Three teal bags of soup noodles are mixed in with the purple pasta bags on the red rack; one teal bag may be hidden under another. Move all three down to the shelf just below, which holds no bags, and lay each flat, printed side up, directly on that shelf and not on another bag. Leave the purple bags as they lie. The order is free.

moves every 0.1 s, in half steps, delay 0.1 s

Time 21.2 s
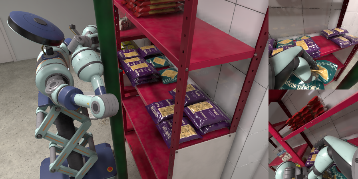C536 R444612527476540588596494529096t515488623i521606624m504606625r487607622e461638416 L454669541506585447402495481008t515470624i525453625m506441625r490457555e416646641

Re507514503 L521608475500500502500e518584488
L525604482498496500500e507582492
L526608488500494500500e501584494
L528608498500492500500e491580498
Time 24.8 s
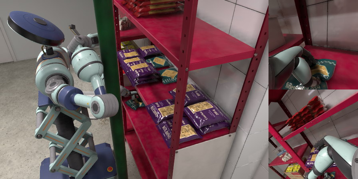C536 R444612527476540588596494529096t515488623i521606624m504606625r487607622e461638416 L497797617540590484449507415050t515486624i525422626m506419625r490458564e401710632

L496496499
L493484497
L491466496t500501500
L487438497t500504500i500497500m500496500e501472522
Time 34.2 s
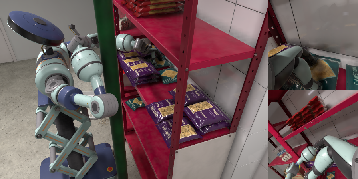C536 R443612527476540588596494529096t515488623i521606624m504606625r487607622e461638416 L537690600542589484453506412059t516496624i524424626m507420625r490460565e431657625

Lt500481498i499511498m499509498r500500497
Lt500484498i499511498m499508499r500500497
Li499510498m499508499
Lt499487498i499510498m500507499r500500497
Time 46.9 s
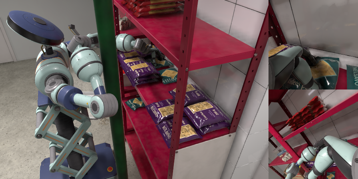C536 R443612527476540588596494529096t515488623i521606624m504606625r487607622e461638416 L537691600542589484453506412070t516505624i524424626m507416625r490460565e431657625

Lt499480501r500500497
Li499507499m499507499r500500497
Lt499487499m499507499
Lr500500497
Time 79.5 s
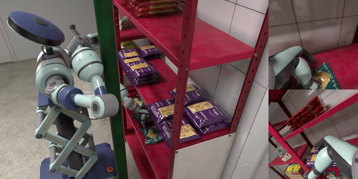C536 R444612527476540588596494529096t515488623i521606624m504606625r487607622e461638416 L516778530522589460406507466067t515494624i523413625m506412625r490460566e424712595

L405450515t500511500i500490500m500489500e470500568
L401464518t500511499i500490500m500489500e465502563
L411472516t500510499m500490500e466504551
L425482514i500494499e472504539
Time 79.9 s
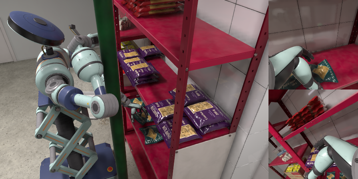C536 R444612527476540588596494529096t515488623i521606624m504606625r487607622e461638416 L498767533522589460406507465091t515506624i524400626m506400625r490460566e417712611

L449490509
L474496504
L492498500
hold
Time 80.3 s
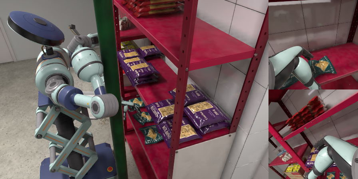C536 R444612527476540588596494529096t515488623i521606624m504606625r487607622e461638416 L487764535521589460406507466096t515512623i524395625m506394625r490460566e412713617

hold
hold
hold
L498500498
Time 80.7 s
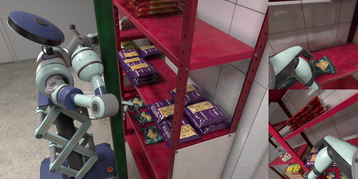C536 R444612527476540588596494529096t515488623i521606624m504606625r487607622e461638416 L487764535521589460406507466096t515512623i524395625m506394625r490460566e412713617

hold
hold
hold
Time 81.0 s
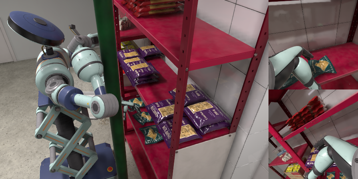C536 R444612527476540588596494529096t515488623i521606624m504606625r487607622e461638416 L487764535521589460406507466096t515512623i524395625m506394625r490460566e412713617

hold
hold
hold
hold
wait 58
done
